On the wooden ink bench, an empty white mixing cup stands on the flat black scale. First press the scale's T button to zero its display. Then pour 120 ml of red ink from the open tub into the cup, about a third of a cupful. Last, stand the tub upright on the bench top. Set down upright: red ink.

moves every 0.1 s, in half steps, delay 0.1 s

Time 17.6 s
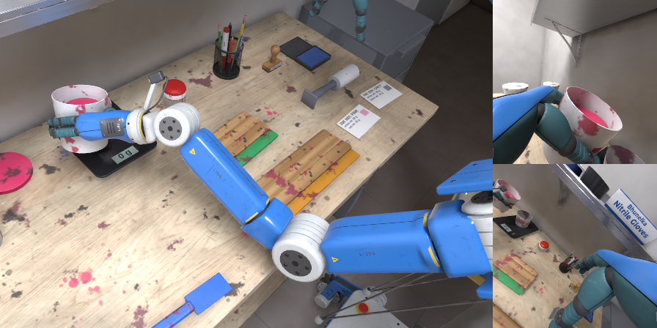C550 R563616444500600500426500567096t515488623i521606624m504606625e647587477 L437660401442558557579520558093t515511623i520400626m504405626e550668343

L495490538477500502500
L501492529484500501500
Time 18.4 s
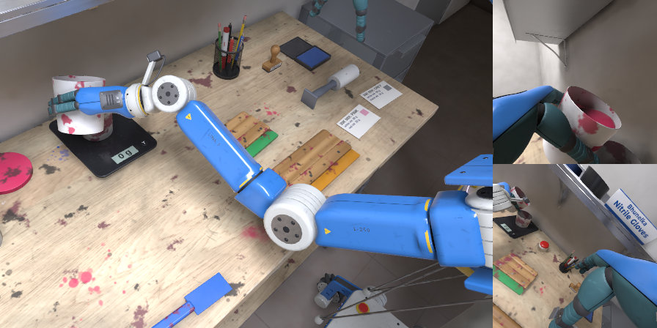C550 R563616444500600500425500567096t515488623i521606624m504606625e647587477 L434660410442568544578532554091t514510624i520402626m504404626e546659351

hold
hold
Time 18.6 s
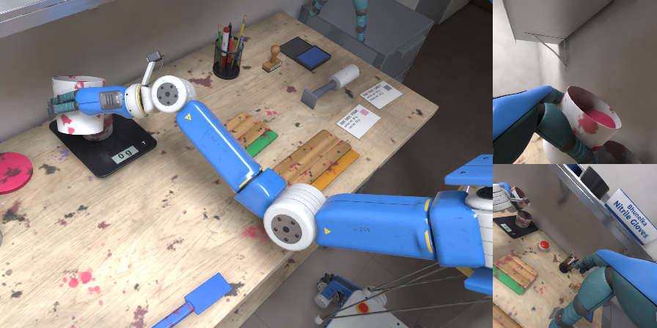C550 R563616444500600500425500567096t515488623i521606624m504606625e647587477 L434660411442568544578532554091t514510624i520402626m504404626e545659352

hold
hold
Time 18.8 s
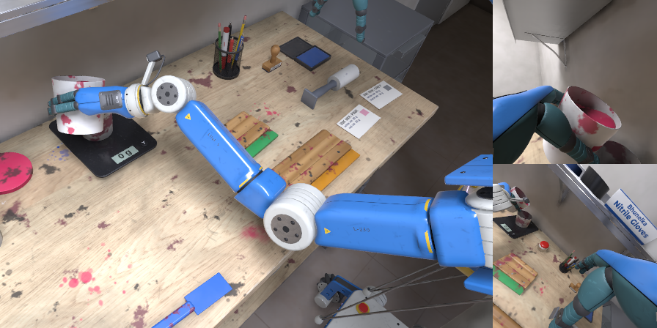C550 R563616444500600500425500567096t515488623i521606624m504606625e647587477 L434660411442568544578532554091t514510624i520402626m504404626e545659352

hold
hold
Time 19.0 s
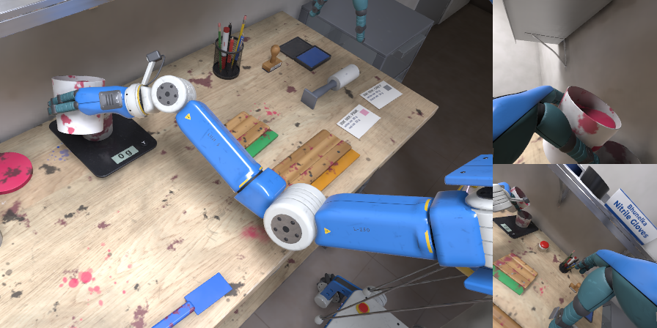C550 R563616444500600500426500567096t515488623i521606624m504606625e647587477 L434660411442568544578532554091t514510624i520402626m504404626e545659352

hold
hold
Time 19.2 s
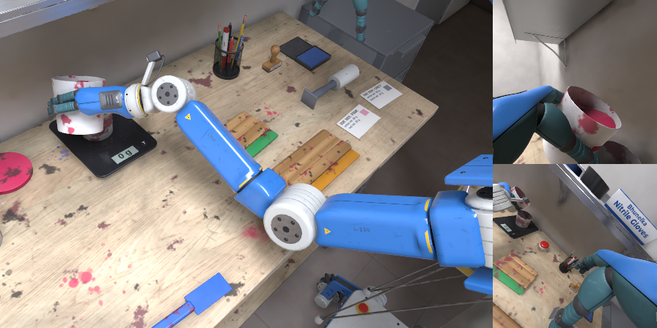C550 R563616444500600500426500567096t515488623i521606624m504606625e647587477 L434660411442568544578532554091t514510624i520402626m504404626e545659351

hold
L507494497489502502500
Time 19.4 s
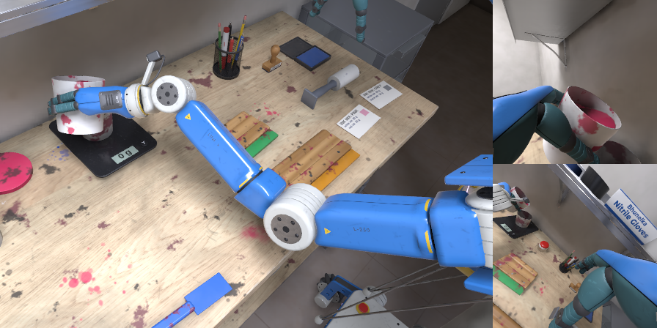C550 R563616444500600500426500567096t515488623i521606624m504606625e647587477 L434660411442568544578532554091t514510624i520402626m504404626e545659351

L507498497481502503500
L507500497475502504500
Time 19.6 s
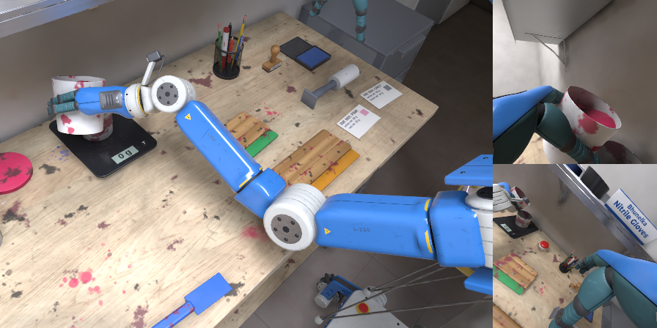C550 R563616444500600500426500567096t515488623i521606624m504606625e647587477 L434661410442569542578534552091t514510624i520402626m504404626e545659351

L508498499475502504500
L508496501477502502500
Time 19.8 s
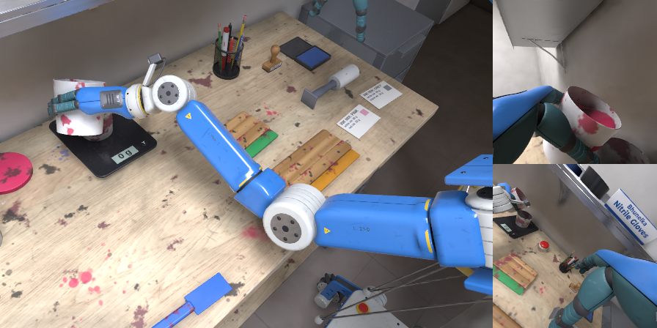C550 R563616444500600500426500567096t515488623i521606624m504606625e647587477 L434662410441571538578538549091t514510624i520402626m504404626e545658351

L508494501480502501500
L506492501484500499500
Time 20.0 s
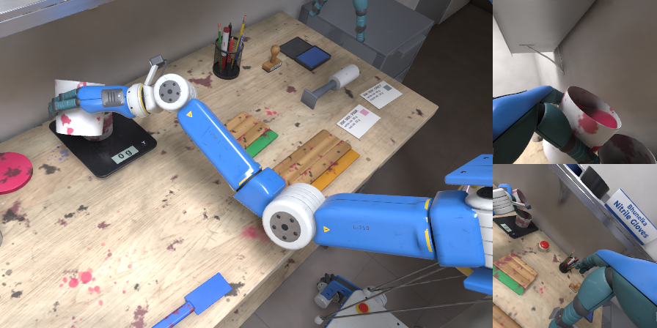C550 R563616444500600500426500567096t515488623i521606624m504606625e647587477 L435662410441574532578543546091t514510624i520402626m504404626e545658352

L506490499488500500500
hold
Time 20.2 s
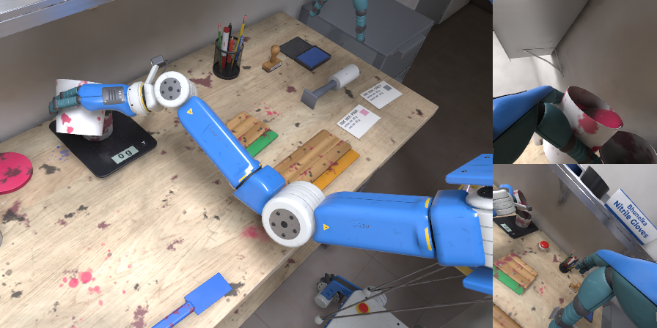C550 R563616444500600500426500567096t515488623i521606624m504606625e647587477 L435663410441576527578545542091t514510624i520402626m504404626e544656352

L506492499
hold
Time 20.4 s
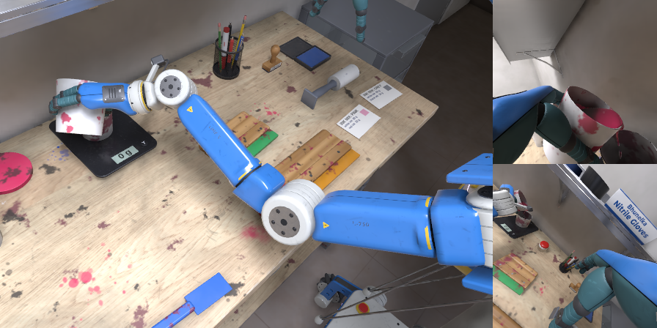C550 R563616444500600500426500567096t515488623i521606624m504606625e647587477 L435662410441577526578546541091t514510624i520402626m504404626e544656352

hold
hold
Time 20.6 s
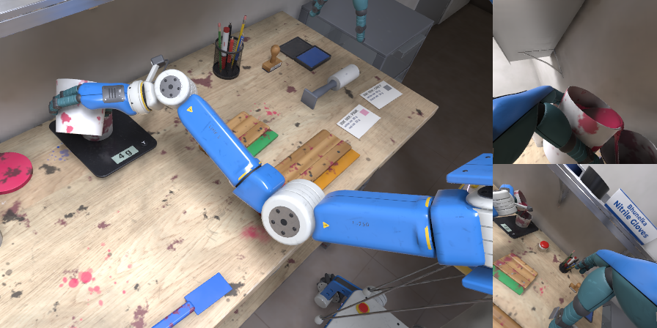C550 R563616444500600500425500567096t515488623i521606624m504606625e647587477 L435663410441577526578546541091t514510624i520402626m504404626e544656352

hold
hold
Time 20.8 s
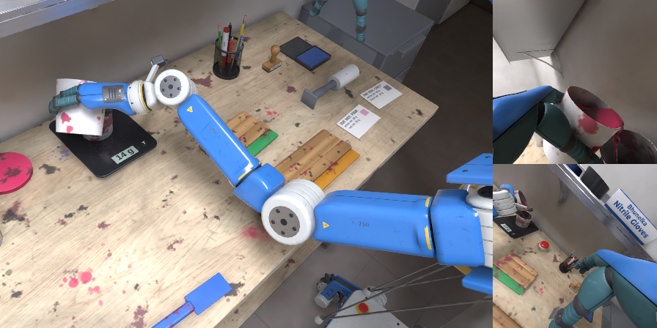C550 R563616444500600500425500567096t515488623i521606624m504606625e647587477 L435663410441577526578546541091t514510624i520402626m504404626e544656352

L509488497
hold
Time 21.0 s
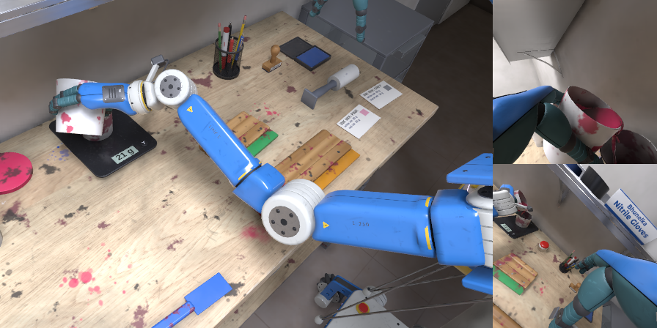C550 R563616444500600500425500567096t515488623i521606624m504606625e647587477 L435663410441577526578546541091t514510624i520402626m504404626e544656352

hold
hold
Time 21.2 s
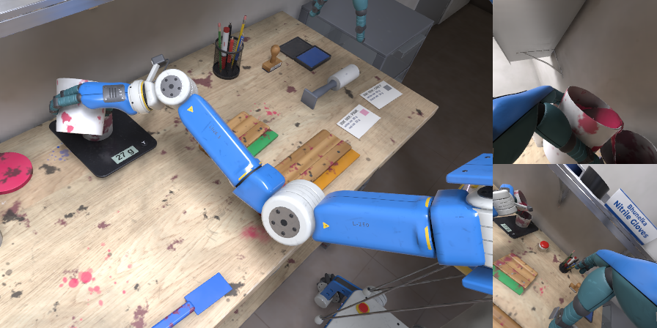C550 R563616444500600500426500567096t515488623i521606624m504606625e647587477 L435662410441577526578546541091t514510624i520402626m504404626e544657352

hold
hold
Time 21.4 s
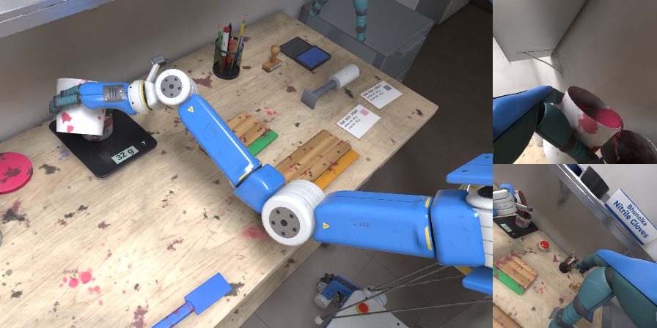C550 R563616444500600500426500567096t515488623i521606624m504606625e647587477 L435662410441577526579546541091t514510624i520402626m504404626e544657352

hold
hold
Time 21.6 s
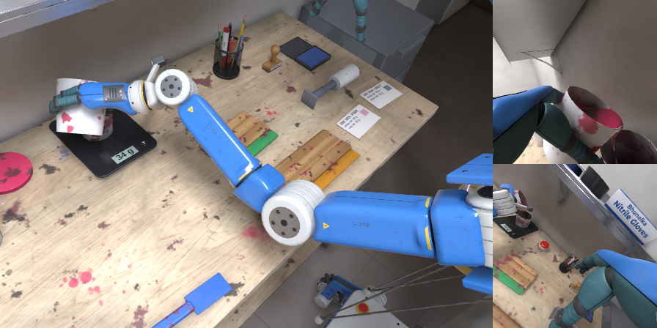C550 R563616444500600500426500567096t515488623i521606624m504606625e647587477 L435662410441577526579546541091t514510624i520402626m504404626e544657352

hold
L506490499496500501500
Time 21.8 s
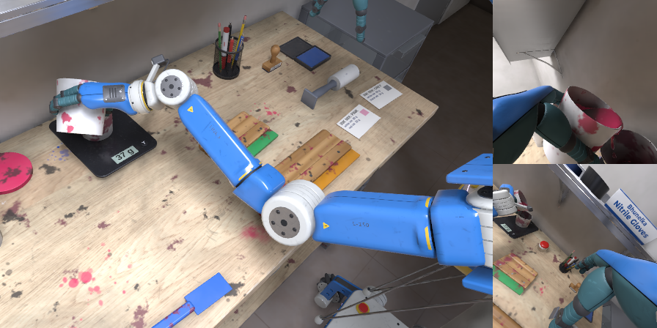C550 R563616444500600500426500567096t515488623i521606624m504606625e647587477 L435662410441577526579546541091t514510624i520402626m504404626e544657352

L506490499492500501500
L506490501490500500500
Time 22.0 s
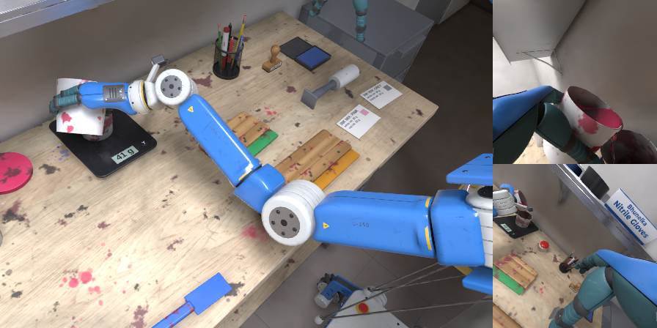C550 R563616444500600500426500567096t515488623i521606624m504606625e647587477 L435662410441577525578547541091t514510624i520402626m504404626e544656352

L506492501490500500500
hold
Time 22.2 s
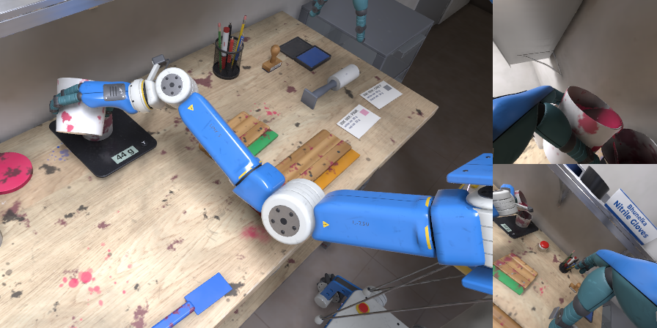C550 R563616444500600500426500567096t515488623i521606624m504606625e647587477 L435662410441578522579548539091t514510624i520402626m504404626e544655353

hold
hold
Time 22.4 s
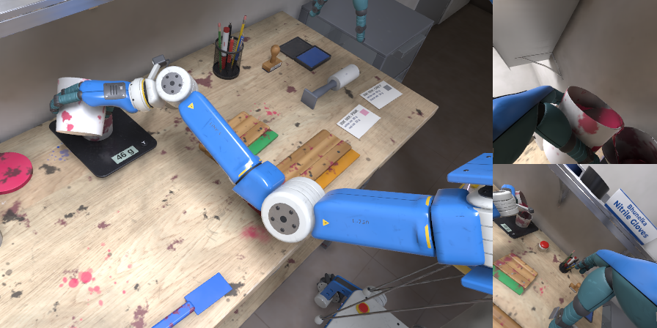C550 R563616444500600500426500567096t515488623i521606624m504606625e647587477 L435662410441578520579549538091t514510624i520402626m504404626e544655353

hold
hold
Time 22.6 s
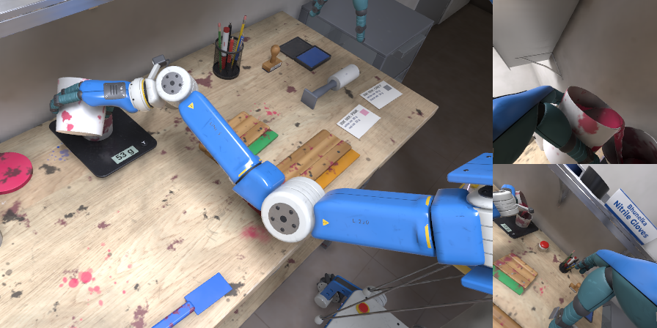C550 R563616444500600500425500567096t515488623i521606624m504606625e647587477 L435662410441578520578549538091t514510624i520402626m504404626e544655353

hold
hold
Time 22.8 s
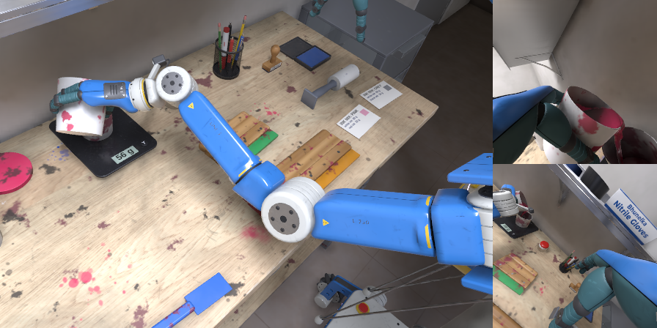C550 R563616444500600500425500567096t515488623i521606624m504606625e647587477 L435662410441578520578549538091t514510624i520402626m504404626e544655353

hold
L506490501496500501500
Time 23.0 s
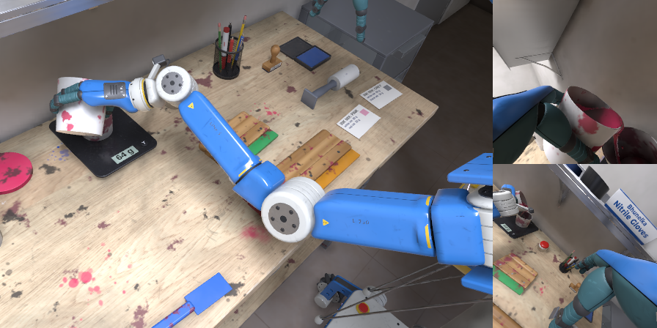C550 R563616444500600500425500567096t515488623i521606624m504606625e647587477 L435662410441578520578549538091t514510624i520402626m504404626e544655353

L506490501492500501500
L506490501490500500500
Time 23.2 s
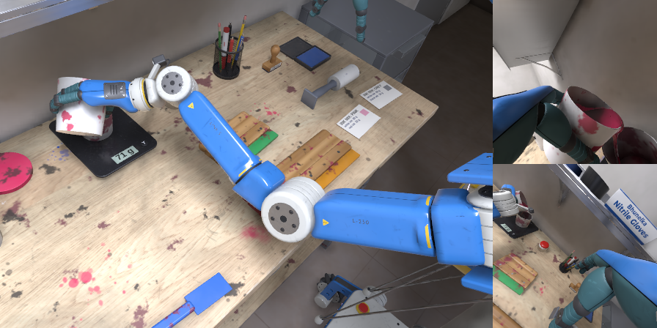C550 R563616444500600500426500567096t515488623i521606624m504606625e647587477 L435662410441578520578549538091t514510624i520402626m504404626e544655353

L506492501492500501500
L506492501494500499500
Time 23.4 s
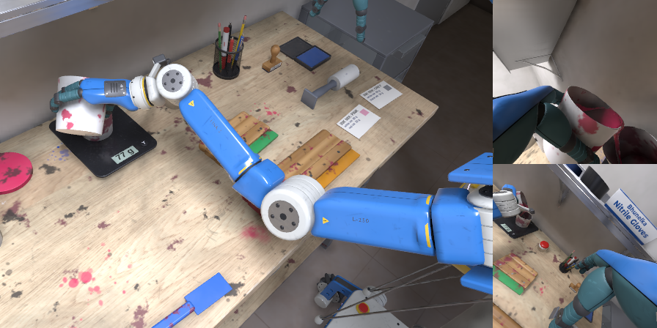C550 R563616444500600500426500567096t515488623i521606624m504606625e647587477 L435662410441579516578551535091t514510624i520402626m504404626e543654354

L504492499498500500500
hold
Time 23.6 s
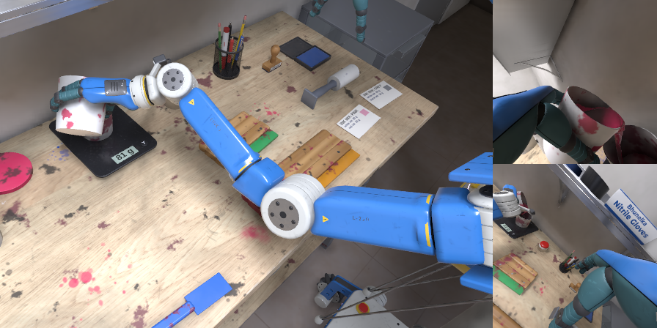C550 R563616444500600500426500567096t515488623i521606624m504606625e647587477 L435662410441580515579551535091t515510624i520402626m504404626e543654354

hold
L506492499
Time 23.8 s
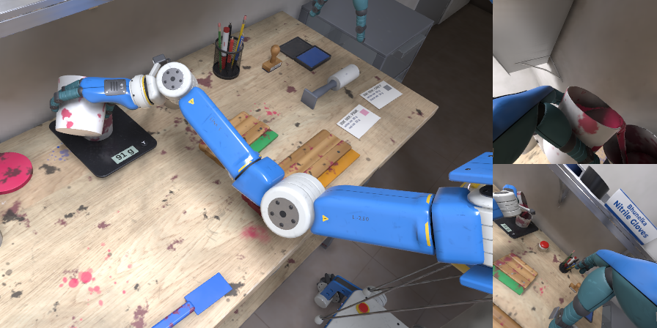C550 R563616444500600500425500567096t515488623i521606624m504606625e647587477 L435662410441580515579551535091t515510624i520402626m504404626e543654354

hold
hold
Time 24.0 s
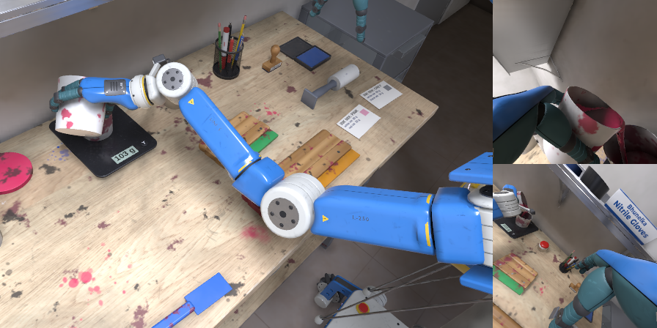C550 R563616444500600500425500567096t515488623i521606624m504606625e647587477 L435662410441580515578551535091t515510624i520402626m504404626e543654354

hold
hold
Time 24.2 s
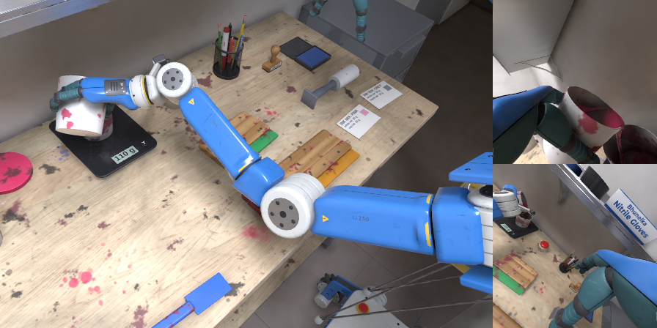C550 R563616444500600500425500567096t515488623i521606624m504606625e647587477 L435662410441580515578551535091t515510624i520402626m504404626e543654354

hold
hold
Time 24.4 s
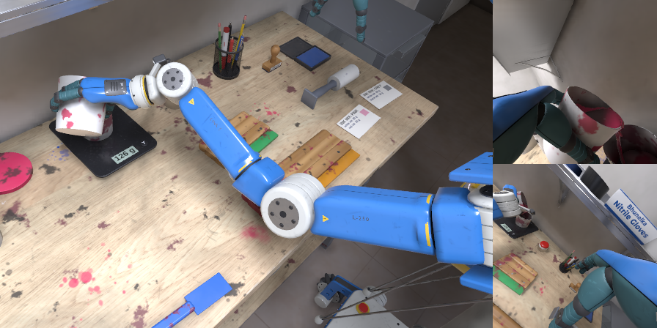C550 R563616444500600500426500567096t515488623i521606624m504606625e647587477 L435662410441580515578551535091t515510624i520402626m504404626e543654354

hold
hold
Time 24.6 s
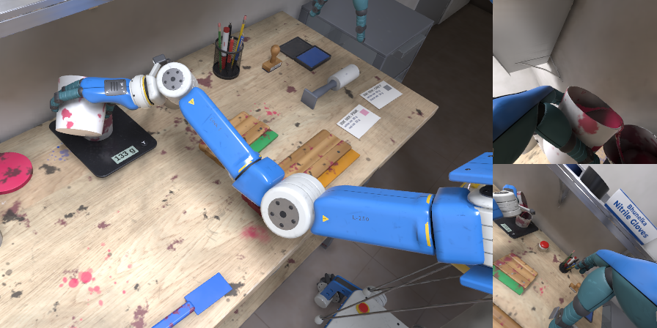C550 R563616444500600500426500567096t515488623i521606624m504606625e647587477 L435662410441580515578551535091t515510624i520402626m504404626e543654354

hold
hold
